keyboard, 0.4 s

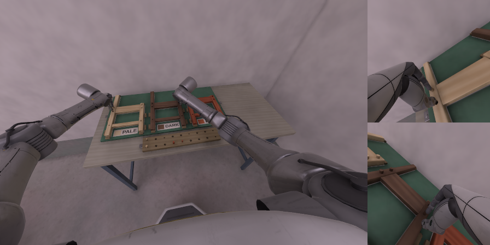R -29 584 692, -2 100 2, -35 -2 94, 7, tips 16 32 134, 17 64 134, 7 47 80, -11 44 72. L -507 587 642, -1 100 2, 26 2 -97, 10, tips 15 -32 134, 16 -69 135, 7 -47 80, -11 -43 71. Base. Camera 640, 0 76 65, 100 0 0

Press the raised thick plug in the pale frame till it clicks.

R> d2 f2 w4 z6 index -1 4 0 L> d1 r8 w2
